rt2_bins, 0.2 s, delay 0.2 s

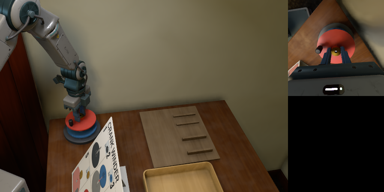R 543 -57 88, 0 0 -100, 100 -4 0, 27. Base. Camera -154 -577 924, 71 26 -65, 37 -93 3

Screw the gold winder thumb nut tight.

0 128 129 128 128 128 126 255 128 128 128
